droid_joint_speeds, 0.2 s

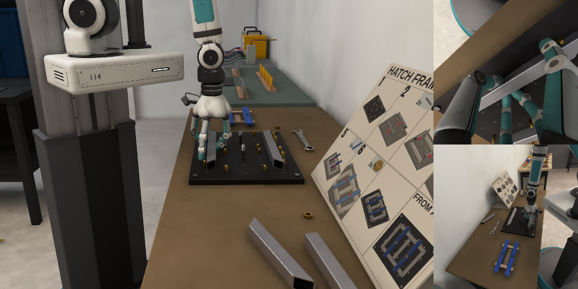R joints -48 30 142 0 8 -2, 269 232 897, 0 0 -100, 64 77 0, 22, tips 0 -21 146, 88 -28 145, 10 15 146, -9 15 145, -88 -29 145. Torso joints 791. Base. Camera 1029 -380 1255, -72 60 -34, 64 77 -1

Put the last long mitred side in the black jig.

[0.00, -0.05, 0.02, 0.00, 0.04, 0.00, 0.86, 0.000, -0.006, 0.002, 0.000, 0.000, 0.000, -0.001, 0.007, 0.003, 0.002, 0.007, 0.002, 0.000, 0.000, 0.000, 0.000, 0.000, 0.000, 0.00]
